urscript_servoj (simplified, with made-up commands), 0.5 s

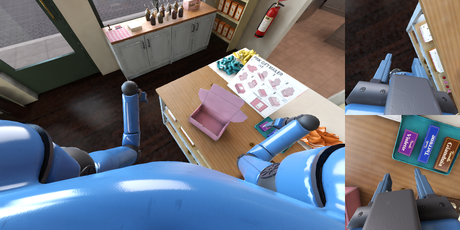R joints 53 20 96 9 -98 -23, 423 -613 146, 29 -14 -95, -45 -89 -1, 55. L joints 3 11 117 0 -108 -1, 535 239 192, 34 1 -94, 3 -100 0, 49. Torso joints 680. Base. Camera 94 5 827, 48 3 -88, 7 -100 0
right: servoj([0.9220, 0.3436, 1.6698, 0.1497, -1.7142, -0.4055])
right: rq_move(107)
left: servoj([0.0522, 0.1960, 2.0387, 0.0049, -1.8844, -0.0251])
left: rq_move(123)
set_torso([0.680])
set_base([0.000, 0.000, 0.0000])

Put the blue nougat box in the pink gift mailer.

right: servoj([0.9519, 0.6925, 1.0070, 0.0152, -1.5084, -0.0527])
left: servoj([0.0541, 0.1951, 2.0399, 0.0063, -1.8843, -0.0262])
set_base([0.000, 0.000, -0.0001])
